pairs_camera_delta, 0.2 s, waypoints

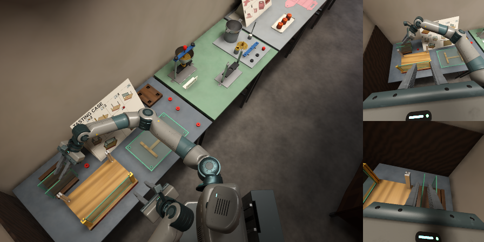R -607 265 1239, -54 80 26, -78 -59 23, 28. L -152 265 968, -56 -9 82, 67 -62 39, 45. Base. Camera 1437, 6 -48 -87

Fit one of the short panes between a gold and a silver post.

R: position x=-7 y=+9 z=+10 rotation rx=+0.0 ry=-0.1 rz=+0.5 | L: position x=+0 y=+0 z=+0 rotation rx=+0.0 ry=-0.2 rz=+0.1 | base forward=+0 left=+0 turn_left=+0.0
